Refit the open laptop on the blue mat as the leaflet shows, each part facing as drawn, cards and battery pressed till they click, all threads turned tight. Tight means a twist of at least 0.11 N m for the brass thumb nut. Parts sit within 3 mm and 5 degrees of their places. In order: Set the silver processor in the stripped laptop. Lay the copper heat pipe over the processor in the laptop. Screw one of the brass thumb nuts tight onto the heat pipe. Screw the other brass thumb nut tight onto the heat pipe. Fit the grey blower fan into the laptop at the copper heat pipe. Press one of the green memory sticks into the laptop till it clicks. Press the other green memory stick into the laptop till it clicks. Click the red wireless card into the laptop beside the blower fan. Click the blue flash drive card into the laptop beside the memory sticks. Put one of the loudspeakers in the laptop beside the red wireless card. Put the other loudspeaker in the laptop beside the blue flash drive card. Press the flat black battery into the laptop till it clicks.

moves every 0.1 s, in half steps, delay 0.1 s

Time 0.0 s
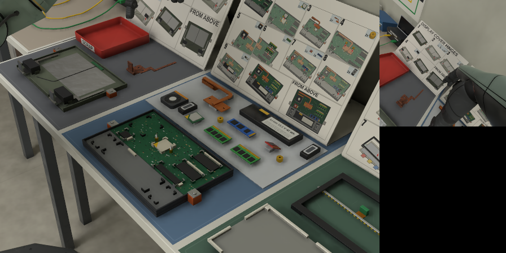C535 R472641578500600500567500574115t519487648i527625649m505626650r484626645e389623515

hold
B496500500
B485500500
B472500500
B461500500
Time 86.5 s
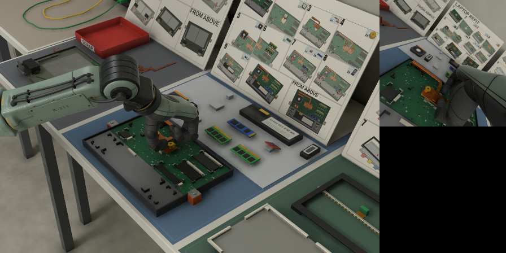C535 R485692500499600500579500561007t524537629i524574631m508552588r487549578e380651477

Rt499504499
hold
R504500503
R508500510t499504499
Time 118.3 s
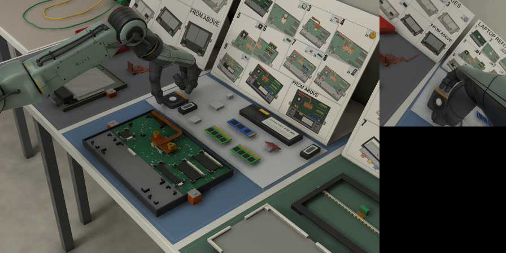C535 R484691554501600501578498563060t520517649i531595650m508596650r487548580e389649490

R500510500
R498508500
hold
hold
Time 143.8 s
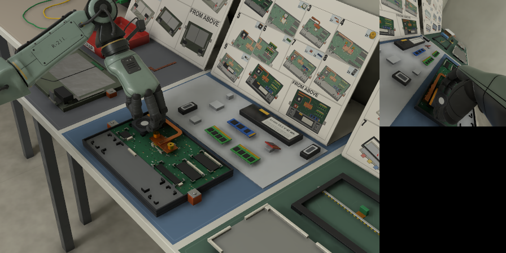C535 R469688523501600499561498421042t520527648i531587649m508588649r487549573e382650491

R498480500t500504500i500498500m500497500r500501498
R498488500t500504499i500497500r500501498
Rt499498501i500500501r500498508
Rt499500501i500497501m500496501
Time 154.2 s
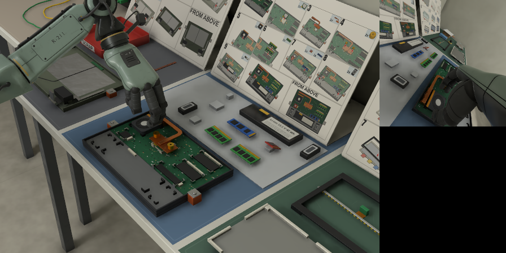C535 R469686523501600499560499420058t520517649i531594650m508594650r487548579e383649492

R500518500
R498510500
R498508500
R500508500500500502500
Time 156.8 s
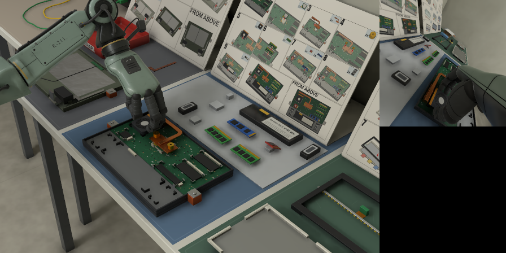C535 R469689523501600498561498421045t519524649i531589650m509589649r487549574e382650491

R498484500i499496499m499497500r500501499
R496480497t500505499i499496499m500497499
R496484497t500505499i500496499m500496499r500501499
Rt499498501i501501501m500500501r500498508
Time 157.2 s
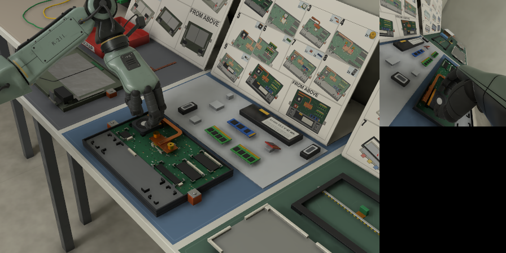C535 R469686523500600498561498421035t520531648i530585649m508586649r487550572e383650491

Rt499499501i501499501m500498501r500498508
Rt499501501i500497501m500497501
Rt500504500i500495500m500495500
Rt500504500i500494500m500495500
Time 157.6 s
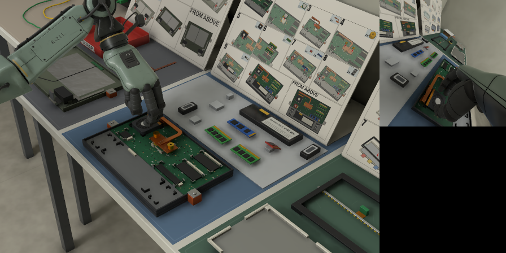C535 R469685523500600498561499421032t519531649i531583650m508583650r487548580e383650491

Rt500504500i500494500m500495500
Rt500504500i500494500m500495500
Rt500504500i500494500m500495500
Rt500504500i500494500m500495500
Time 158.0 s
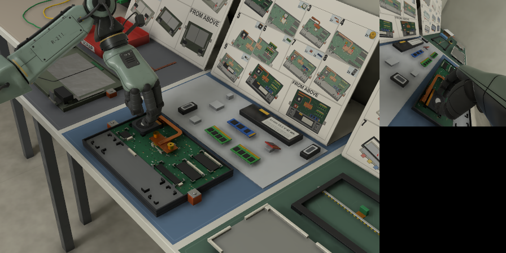C535 R468685523500600498561498421020t520537649i531575650m508577650r487548580e383650491

Rt500504500i500494500m500495500
Rt500504500i500494500m500495500
Rt500504500i500494500m500495500
Rt500504500i500494500m500495500
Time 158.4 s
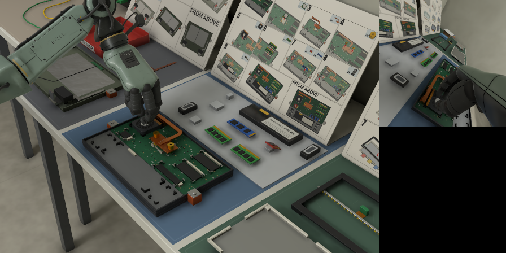C535 R468685523500600498561498421007t520542649i531567650m508570650r487548580e383650491

Rt500504500m500495500
R500498500500492500500t500498500i500507500m500504500
R500496500500474500500t499493500i499510500m500509500
R500496500500456500500t499489500i500514500m500512500
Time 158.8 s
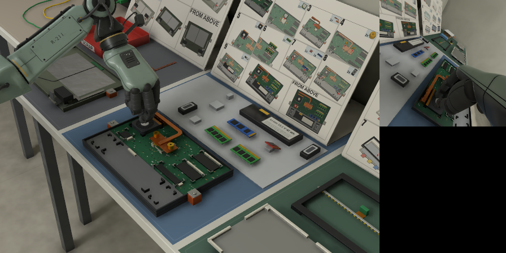C535 R469685523500600498563498422001t520545649i531564650m508566650r487548580e382650491

R500496500500448500500t500489500i500512500m500511500
R498496498500446498500t500489500i500512500m500511500
R498498500500446498500t500489500i500511500m500511500
R500500500502446500500t500489500i500511500m500511500
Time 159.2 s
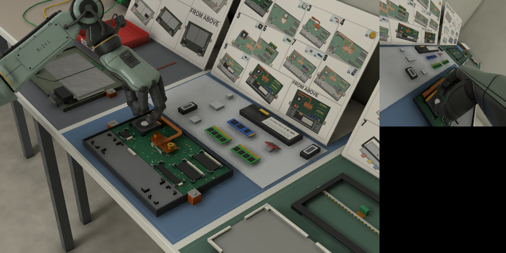C535 R469684523501600498587498450030t519532649i531581650m508581650r487548580e375651484

R500500500502444500500t500490500i500510500m500509500
R500498500500444498500m500506500
R500498500500446498500t500496500
R500498498502446498500
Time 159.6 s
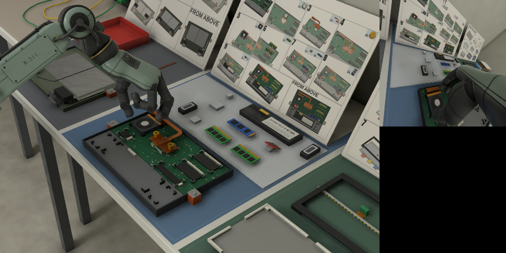C535 R469684523501600499600499491054t519520649i531593650m508593650r487548580e368652478

R500498498502446500500
R500500500500446500500
R502500500500446500500
R502500500502454500500
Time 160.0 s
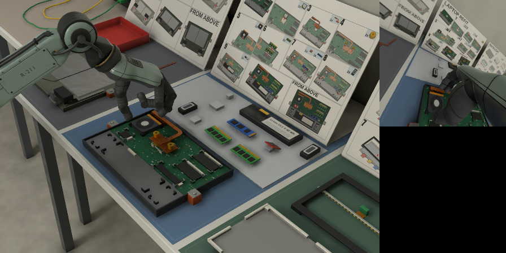C535 R469684523501600499595499532057t519518649i531594650m508594650r487548580e365652477

R500498500502476498500
hold
R500500500500500500500
hold
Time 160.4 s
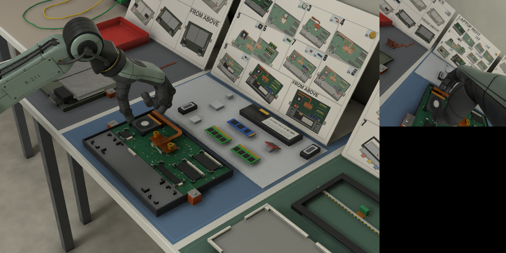C535 R469683523502600501586498551057t519518649i531594650m508594650r487548580e366652477

hold
R500502498
Re496486499
Re494476499
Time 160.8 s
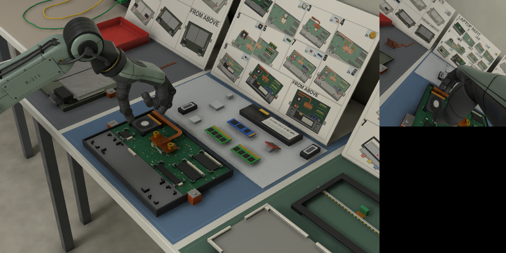C535 R469684523502600501586498551057t519518649i531594650m508594650r487548580e366652477

Re494470499
Re492468499
R500502500500500500500e493464497
Re492462499
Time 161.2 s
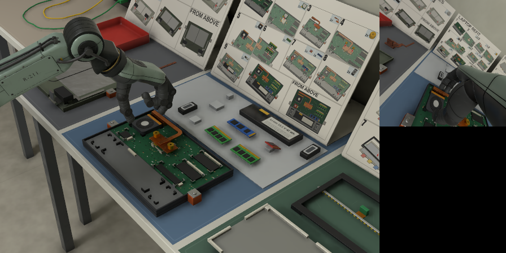C535 R469684523502600500586498551057t519518649i531594650m508594650r487548580e365646477

Re492460499
Re494460499
Re494462499
Re496466499
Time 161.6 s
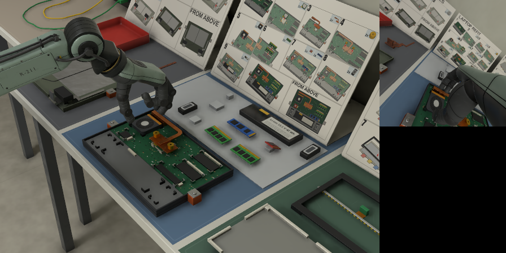C535 R469684523501600500586499551057t519518649i531594650m508594650r487548580e364637476

R500498500e496470499
Re498476500
hold
Re498492500
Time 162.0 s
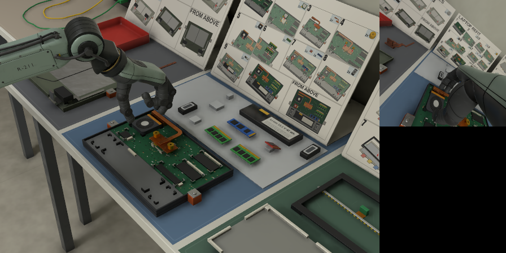C535 R469684523501600500586499551057t519518649i531594650m508594650r487548580e363631476

hold
hold
hold
hold
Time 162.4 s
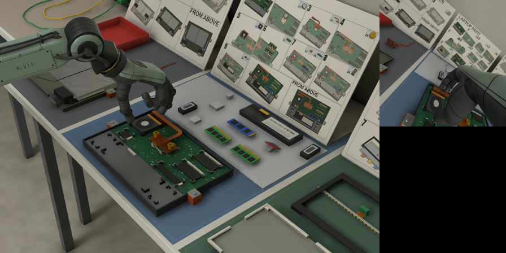C535 R469684523502600500586498551057t519518649i531594650m508594650r487548580e363630476

R500498500500478500500
R500498500500456500500
R502498500500448500500
R502498500500446500500
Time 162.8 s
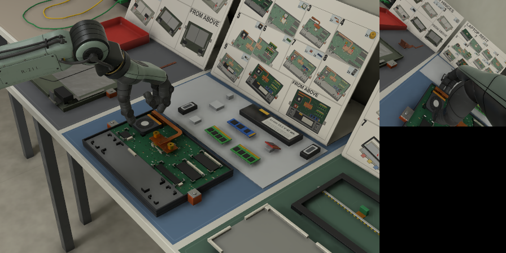C535 R469683523502600501573498568057t519518649i531594650m508594650r487548580e365630477

R502498500500444502500
R502498500500444502500
R502500500500444502500
R502500500500444502500
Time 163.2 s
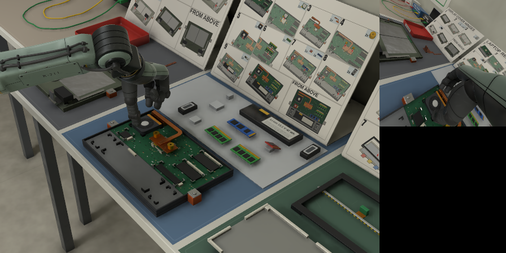C535 R469683523501600501538499592057t519518649i531594650m508594650r487548580e375629478

R502498500500446502500
R502498500500446502500
R502500500500446502500
R502500500500446502500
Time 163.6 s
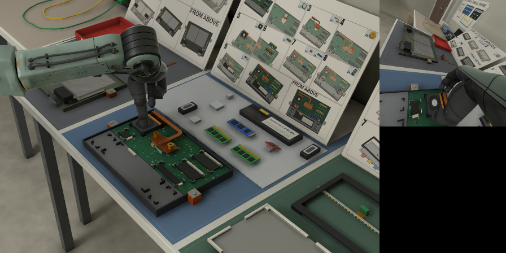C535 R469683523501600501497499600057t519518649i531594650m508594650r487548580e388627480

R502500500500444502500
R502498500500444502500
R502498502500446502500
R502500502500450500500
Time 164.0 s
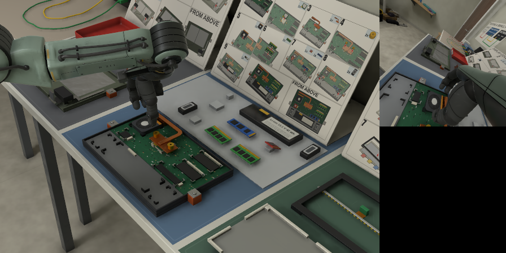C535 R470683523500600502451498587057t519518649i531594650m508594650r487548580e405622484

R502500500500468500500
R500498500500488502500
hold
R500500500
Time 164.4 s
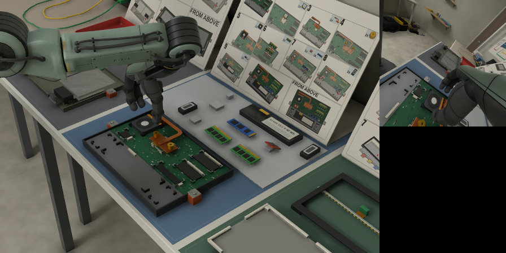C535 R470683523499600502439498579057t519518649i531594650m508594650r487548580e409620485

hold
hold
hold
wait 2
R498516498498500500500
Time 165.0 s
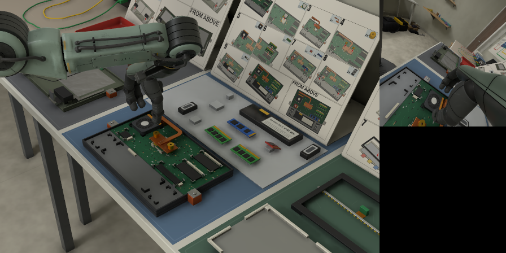C535 R470683524499600502439498579057t519518649i531594650m508594650r487548580e409619485

R496532497
R498530500
R500518500500500498500
R500510500
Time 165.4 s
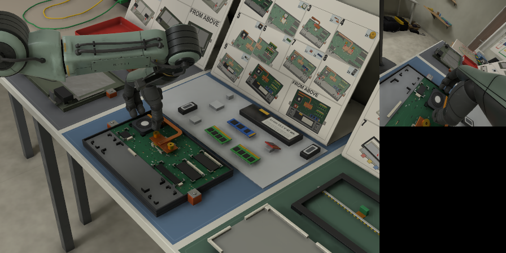C535 R469688523499600501439499579057t519518649i531594650m508594650r487548580e410619485

R498506500
R500504500
Ri500501499
hold
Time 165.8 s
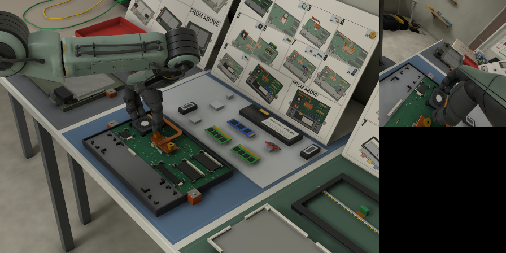C535 R469690523500600501439499579056t519518649i531593650m508594650r487548580e410619485

Rt500503500i500498500m500499500
Rt500506500i500496500m500495500
Ri500496500
Rt501500500i500501500m500499500
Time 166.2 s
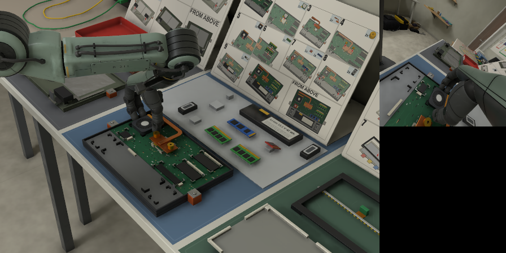C535 R469690523500600501439499579052t519520649i531592650m508592650r487548580e409619485

Rt500503500i500499500r500500499
Rt501508499i500497500m500498499r500500497
Rt501511498i500495499m500496499r500500496
Rr500500496
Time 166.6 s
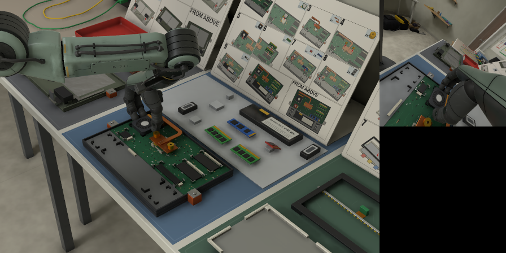C535 R469690523500600501439499579050t519522649i531591650m508591649r487548578e409619485

Rt500510498i499494499m500494499r500500496
Rt500510499i499494500r500500497
Rr500501497
R500496500r500501497
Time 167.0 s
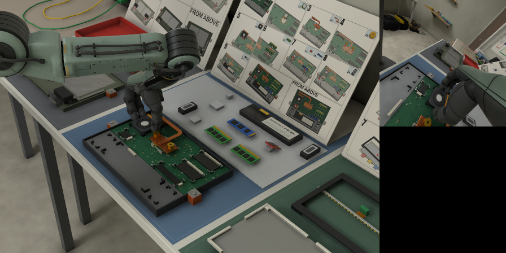C535 R469690523500600501439499579049t519522648i531591650m508591649r487548573e409619485

R500484502
R500472502r500501497
R500478502
hold
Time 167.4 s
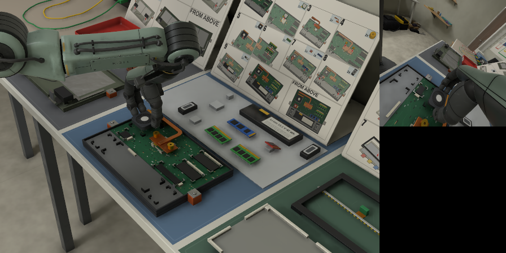C535 R470686523500600501439499579049t519522649i531590650m508590650r487550569e409620485

Ri500495499r500502498
R500500500
hold
hold
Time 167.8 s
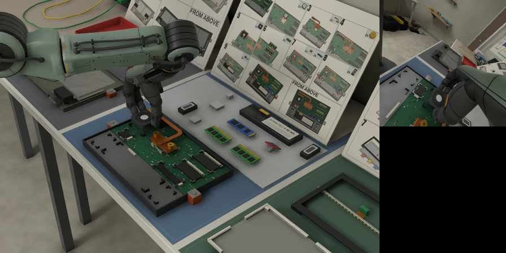C535 R469686524500600501439499579049t519522649i531590650m508590650r487552567e409620485

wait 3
R500502498500502500500
R500504498500504500500
R500506500
R500508500
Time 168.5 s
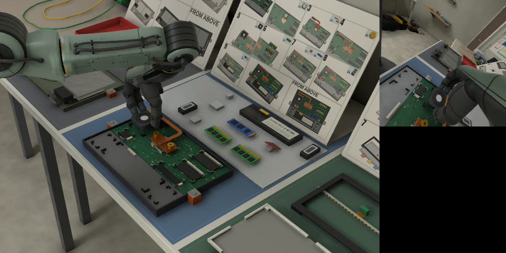C535 R469686523500600501440499580049t519522649i531590650m509590650r487552567e408620485

R500510500
R500510500
R500510500
R500508500
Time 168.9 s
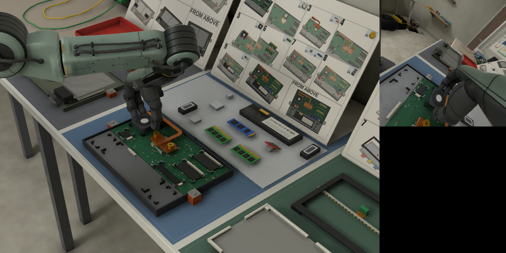C535 R469688523500600501440499580049t519522649i531590650m509590650r487552567e409620485

R500506500
R500506500t501508499i499497500m499497500
Rt500503500i500499500m500499500
Rt500499500i500501500m500501500
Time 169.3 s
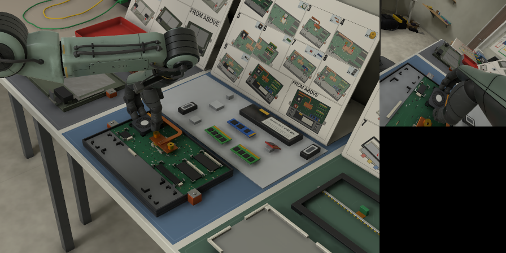C535 R469690523500600501440499580049t519522649i531590650m508590649r487552567e409620485

hold
Rt500499500i500501500m500501500
Rt500499500i500501500m500501500
Rt500498500i500503500m500503500
Rt500498500
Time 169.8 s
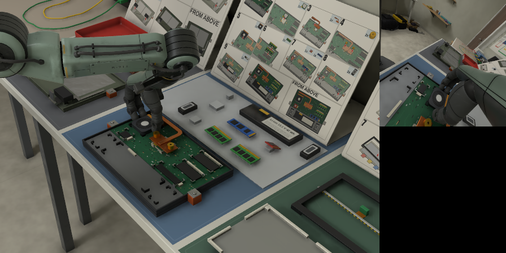C535 R469690523500600501440499580053t519519649i531592650m508592649r487552567e409620485

Ri500504500m500504500
hold
Ri500504500m500504500
hold
Ri500504500
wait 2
R498488502m501502501
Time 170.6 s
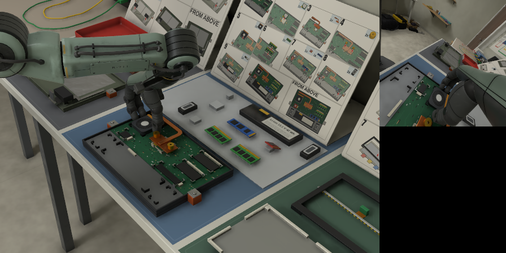C535 R470690523500600501440499580057t519518649i531594650m508595649r487552567e409620485

R500476502500502500500
R511476494500510500500i500500501m500499501r500499502
R525480486500520500500i500498500m499498500r500498506
R532482484500524500500
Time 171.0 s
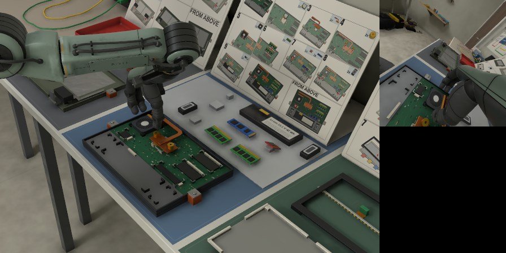C535 R471686522500600501445499583059t519518649i531597650m509596650r487551568e408620485

R529484485500522500500i500498500r500499507
R516490493500514500500r500499506
R504496499r500499506
R500500500
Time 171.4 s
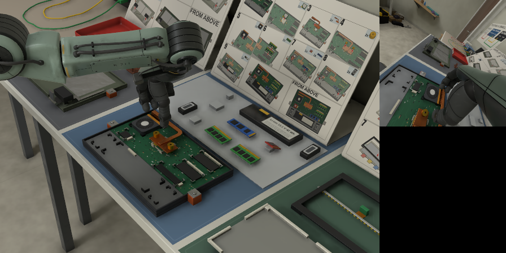C535 R476683520500600501456499590058t519518649i531594650m508595650r487549577e409620483

hold
hold
Rt500497501i499505501m499494498
Rt500488501i496515501m498479486
Rt500478500i493520500m499464466
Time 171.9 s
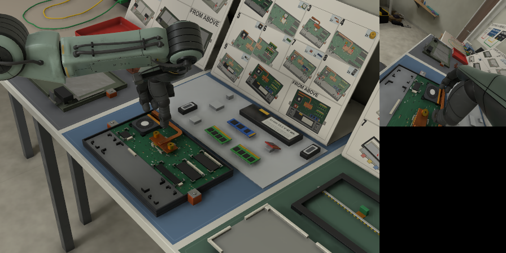C535 R476683520500600501456499590058t519517649i531595651m508593649r487549580e409620483

Rt500475498i491523497m501467449
Rt501481497i493516497m502482458
Rm501495481
Rm500499493
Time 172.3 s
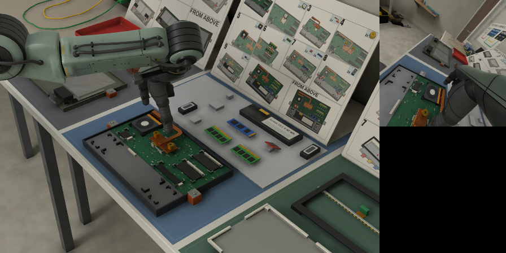C535 R476683520500600501456499590078t519490648i521622649m508553597r487549580e409620483

Rt500499500m500500497
hold
hold
hold
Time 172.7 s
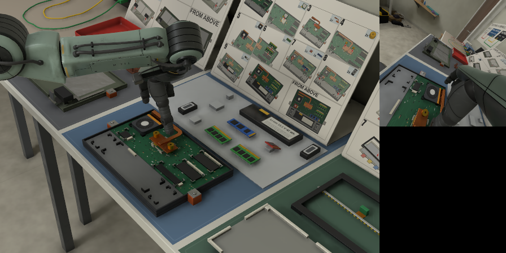C535 R476683520500600501456499590083t520486647i520625648m508552590r487549580e409620483

R514496492500510500500t500501500i500495501
R529494485500520500500t500504501i500490501
R536494482500524500500t500507501i500488501
R536494482500526500500t500509501i500489501
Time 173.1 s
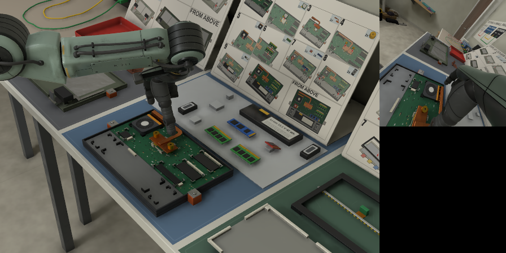C535 R479682519500600501463499593078t520488648i520619649m508552590r487549580e410619482

R536496480500528500500t500510500i500490500
R539498479500530500500t500510500i500490500
R541500477500532500500t500511500i500490494
R543500480500534498500t500510499i500490488
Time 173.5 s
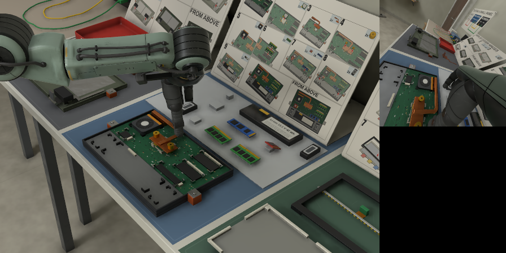C535 R487681514499600501484499599058t520501649i520604650m508552590r487549580e413618479

R543498480498532498500t500510495i502491484
R541498479498532498500t501511488i502492487
R541500479500532498500t502511482i502491493
R541502479500532500500t502508485i501496497
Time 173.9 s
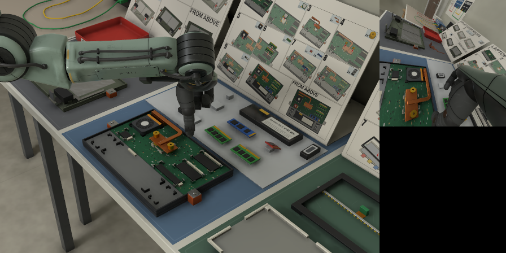C535 R497681510500600500509500600037t520515643i522590633m508552590r487549580e414617477

R543500480500532500500t500506492i500497499
R541500479498532498500t500503498
R541498479498532498500t500502499
R541498479500532498500t500501500i500499500
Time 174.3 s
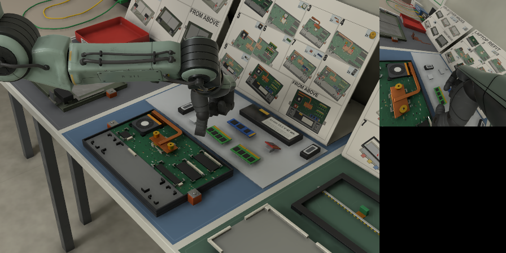C535 R506682505499600500533500594025t522525629i522585630m508552590r487549580e416616476

R541502477500532498500t500503500
R541504479498532500500t500502500i500498500m500500499r500500499
R540508481498532500500i500500501r500499500
R538512481498532498500i500499500
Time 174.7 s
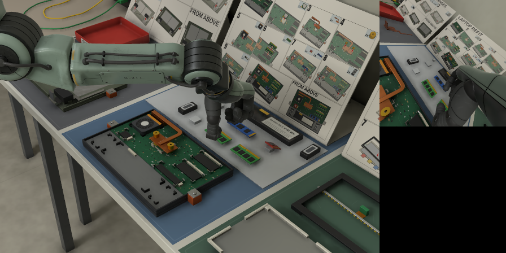C535 R515682500499600500555500583022t522527629i523584630m508552590r487549579e418615475

R534518482500532498500t500501500i500501500r500500501
R531522486500532498500
R525528488498524498500
R516530493498514500500
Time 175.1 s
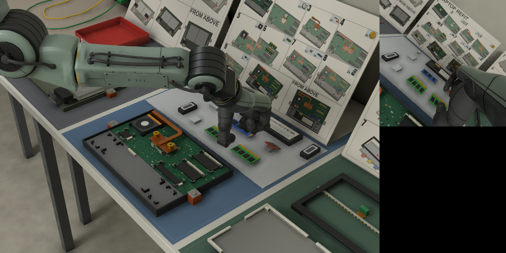C535 R524686496500600501574500567020t522529628i523584630m508552589r487548580e420614475

R509530496498508500500
R506526499
R502516500
R500504500500500498500
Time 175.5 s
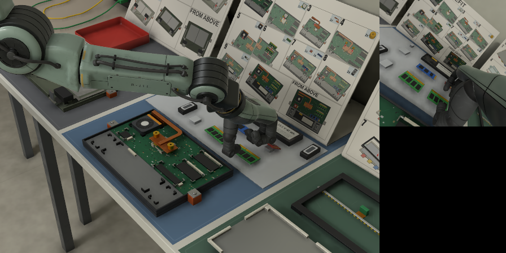C535 R526692495499600500579501561020t522529628i523584630m508552589r487549580e423612475

R498500500
hold
R500500500
hold
